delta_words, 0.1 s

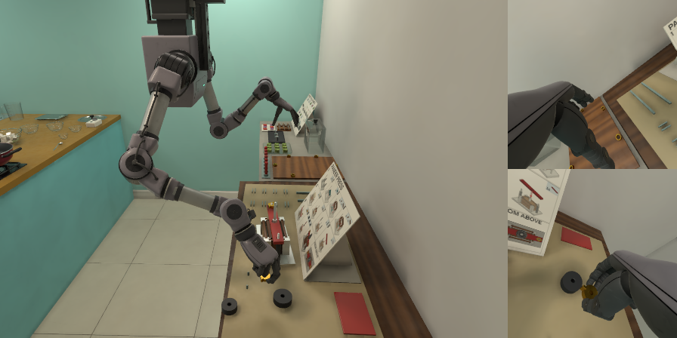R 36 678 718, 0 100 -1, 83 -1 -56, 21, tips 15 29 124, 22 65 125, 5 65 125, -12 43 56, -28 40 51. L 162 452 1559, 0 100 0, -100 0 4, 96, tips 15 12 123, 26 -105 124, 5 -106 125, -16 -106 122, -40 -102 103. Base. Camera 788, 0 41 91, 100 0 0

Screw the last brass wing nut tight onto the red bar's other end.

R right 10 up 13 away 27 ccw 16 close 15t502520494i499491497m500489496r500500500l500499501 L right 0t500500500 B500500500
